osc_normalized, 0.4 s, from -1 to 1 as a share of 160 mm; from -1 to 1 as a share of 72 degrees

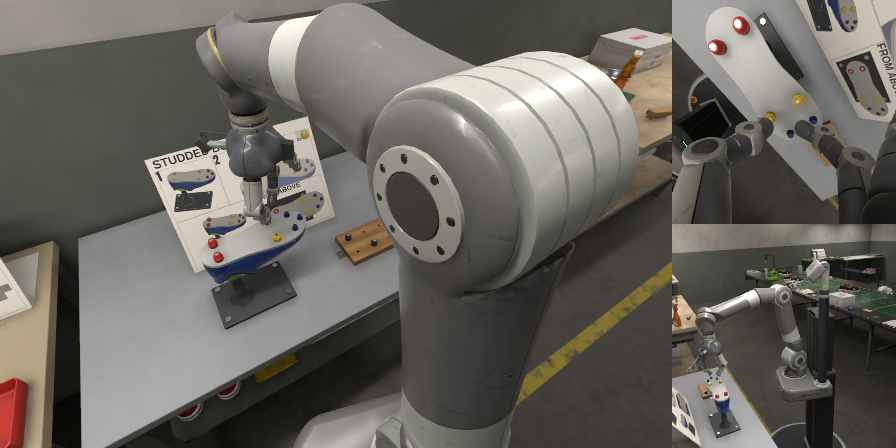R 505 154 261, 0 0 -100, 92 -38 0, 24, tips 0 -24 176, 30 122 160, 0 23 178, -30 124 157. Base. Head -14 46. Camera 18 137 694, 68 -17 -72, -24 -97 0

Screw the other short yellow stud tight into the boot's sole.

[0.079, 0.024, -0.044, -0.002, 0.002, 0.597, 0.69, 0.000, 0.000, 0.000, 0.000, 0.008, -0.007, 0.000, 0.000, 0.000, 0.000, 0.000, 0.000, 0.000, 0.000, 0.000, 0.000, 0.000]
